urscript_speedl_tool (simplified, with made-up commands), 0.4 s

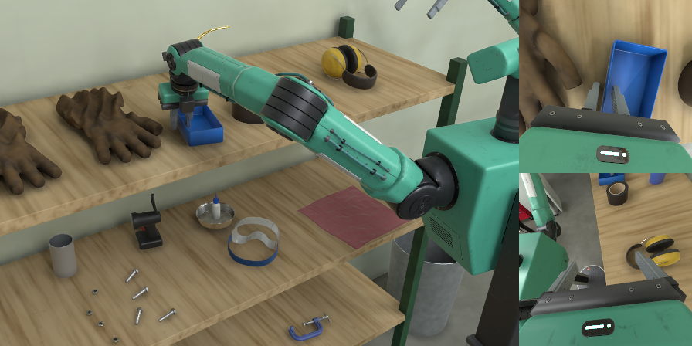R 450 458 1700, -58 68 -45, -56 7 82, 110. L -170 678 1382, -13 94 32, 93 0 36, 24. Camera 2085, 2 51 86, 100 -4 0

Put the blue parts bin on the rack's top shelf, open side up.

right: speedl(in_tool([0.000, 0.000, 0.000, 0.00, 0.00, 0.00]), a=5)
right: rq_move(0)
left: speedl(in_tool([0.000, 0.000, -0.012, 0.01, 0.01, 0.00]), a=5)
left: rq_move(199)
